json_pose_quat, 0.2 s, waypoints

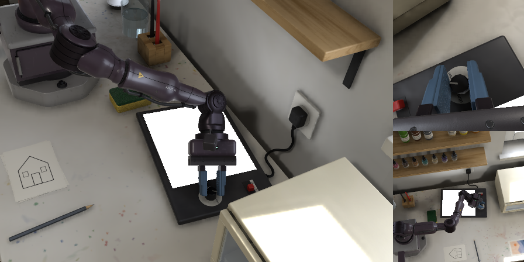R 536 179 41, 69 -31 -66, -41 -91 0, 24. Camera 1007 -190 781, -60 40 -70, 47 88 9
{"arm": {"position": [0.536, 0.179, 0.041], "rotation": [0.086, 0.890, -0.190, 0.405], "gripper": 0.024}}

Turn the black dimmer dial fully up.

{"arm": {"rotation": [0.119, 0.872, -0.263, 0.396], "gripper": 0.000}}
